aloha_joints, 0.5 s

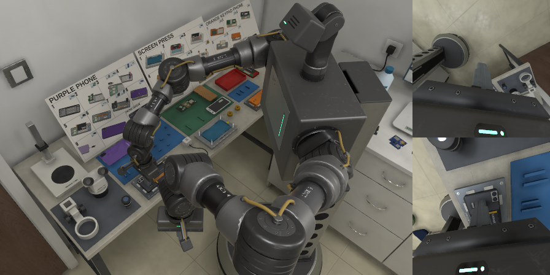R joints 83 -4 -111 59 -69 4 114, 570 -25 852, 1 0 -100, 66 -75 1, 0. L joints 130 47 -124 123 -73 20 66, 436 333 1107, 0 0 -100, 100 -9 0, 0. Torso joints 789. Base. Camera 411 741 1967, -6 -66 -75, -100 9 0
[2.263, 0.819, -2.157, 2.153, -1.277, 0.352, 1.155, 0.00, 1.450, -0.078, -1.946, 1.022, -1.196, 0.078, 1.993, 0.00, 0.789, 0.000, 0.000, 0.000]

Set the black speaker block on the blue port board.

[2.265, 0.815, -2.155, 2.154, -1.277, 0.354, 1.160, 0.00, 1.510, 0.114, -1.915, 1.328, -1.215, 0.023, 2.084, 0.00, 0.789, 0.000, 0.000, 0.001]
